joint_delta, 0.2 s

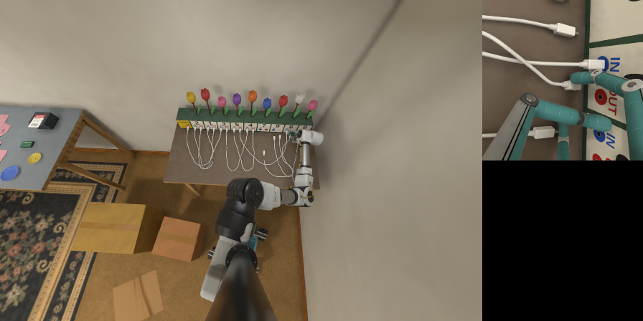R joints -45 15 86 87 64 -66 19, -150 -827 869, 37 -43 -83, -26 -90 35, 62, tips 0 54 154, 16 9 200, -35 22 199. Torso joints 491. Base. Head -72 66. Camera -13 -67 1992, 13 -38 -92, -95 -31 0

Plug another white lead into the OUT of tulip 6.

R502501497497500502498498t500499500i500500500m504497500 B500500500
